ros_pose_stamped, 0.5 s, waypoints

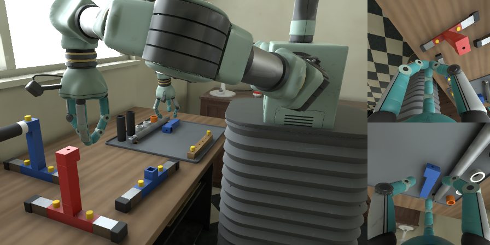R 531 -338 904, -3 -22 -97, 95 -31 4, 62, tips 0 -39 146, 34 20 147, -34 19 147. L 468 391 1061, 0 0 -100, 99 -14 0, 0, tips 0 8 146, 7 -4 147, -6 -4 147. Base. Camera 132 866 1280, 24 -92 -32, -96 -26 2
right_pose: {position: {x: 0.5312, y: -0.3380, z: 0.9042}, orientation: {x: 0.806, y: 0.581, z: -0.078, w: 0.082}}
right_gripper: {position: 0.0617}
right_thumb: {thumb_x: 0.0000, thumb_y: -0.0387, thumb_z: 0.1464}
right_index: {index_x: 0.0338, index_y: 0.0196, index_z: 0.1468}
right_middle: {middle_x: -0.0337, middle_y: 0.0193, middle_z: 0.1466}
left_pose: {position: {x: 0.4675, y: 0.3915, z: 1.0607}, orientation: {x: -0.756, y: -0.655, z: 0.001, w: 0.000}}
left_gripper: {position: 0.0000}
left_thumb: {thumb_x: 0.0000, thumb_y: 0.0076, thumb_z: 0.1462}
left_index: {index_x: 0.0071, index_y: -0.0036, index_z: 0.1466}
left_middle: {middle_x: -0.0060, middle_y: -0.0040, middle_z: 0.1466}
base: {forward: 0.0000, left: 0.0000, turn_left: 0.000}

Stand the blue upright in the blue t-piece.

right_pose: {position: {x: 0.5426, y: -0.4086, z: 0.8643}, orientation: {x: 0.748, y: 0.651, z: -0.098, w: 0.085}}
right_gripper: {position: 0.0622}
right_thumb: {thumb_x: 0.0000, thumb_y: -0.0388, thumb_z: 0.1464}
right_index: {index_x: 0.0340, index_y: 0.0200, index_z: 0.1468}
right_middle: {middle_x: -0.0334, middle_y: 0.0199, middle_z: 0.1468}
left_pose: {position: {x: 0.4676, y: 0.3909, z: 1.0608}, orientation: {x: -0.756, y: -0.655, z: 0.001, w: 0.000}}
left_thumb: {thumb_x: 0.0000, thumb_y: 0.0035, thumb_z: 0.1446}
left_index: {index_x: 0.0030, index_y: -0.0015, index_z: 0.1437}
left_middle: {middle_x: -0.0013, middle_y: -0.0019, middle_z: 0.1445}
base: {forward: -0.0001, left: -0.0001, turn_left: 0.000}
